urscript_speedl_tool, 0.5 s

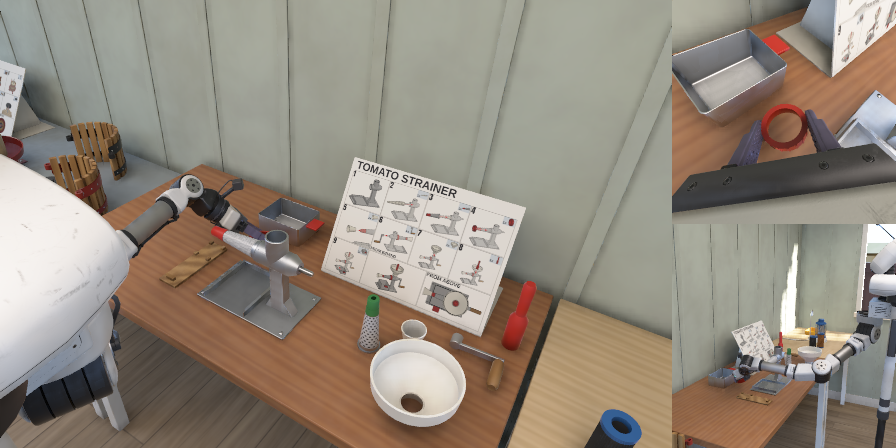R -173 758 1037, 74 66 13, 41 -29 -86, 58. Base. Camera 814, 2 57 82, 100 -4 0

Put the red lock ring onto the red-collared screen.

speedl(in_tool([-0.023, -0.022, -0.116, -0.11, -0.35, -1.13]), a=5)
rq_move(144)
set_base([0.000, 0.000, 0.000])
